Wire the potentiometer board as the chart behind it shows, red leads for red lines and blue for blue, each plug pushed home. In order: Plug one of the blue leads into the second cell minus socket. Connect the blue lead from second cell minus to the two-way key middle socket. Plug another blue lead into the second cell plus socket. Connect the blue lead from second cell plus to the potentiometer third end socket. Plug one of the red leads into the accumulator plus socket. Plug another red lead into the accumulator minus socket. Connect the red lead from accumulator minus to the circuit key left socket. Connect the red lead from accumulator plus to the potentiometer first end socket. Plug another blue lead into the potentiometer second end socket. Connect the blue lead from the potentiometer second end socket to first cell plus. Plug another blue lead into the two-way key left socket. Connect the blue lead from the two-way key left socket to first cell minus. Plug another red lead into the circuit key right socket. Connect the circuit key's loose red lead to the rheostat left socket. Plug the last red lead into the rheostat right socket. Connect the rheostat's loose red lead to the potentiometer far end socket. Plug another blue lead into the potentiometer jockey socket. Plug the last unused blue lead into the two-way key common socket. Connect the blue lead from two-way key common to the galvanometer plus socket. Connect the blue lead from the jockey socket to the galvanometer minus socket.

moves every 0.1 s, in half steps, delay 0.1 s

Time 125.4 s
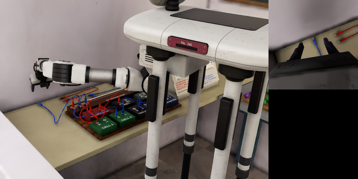C525 R371690654466578552584501554075e434620549

R490538498523494513500
R497526501
hold
hold
hold
hold
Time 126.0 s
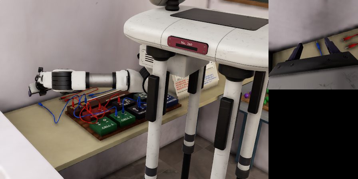C525 R369696653457566561582500557075e434626543

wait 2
R504512506500494500460
R506524513500488500460
R505530515500484500460
R502530511500484500460
R501544509498484499471
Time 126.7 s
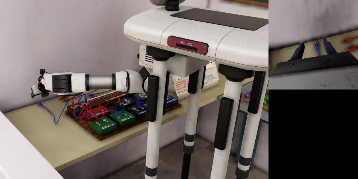C525 R369700655453566558577500563056e434631545

R502558507498486499500e501548520
R502560505500490500500e503544516
R501552503e505540510
R500534500
R500522500
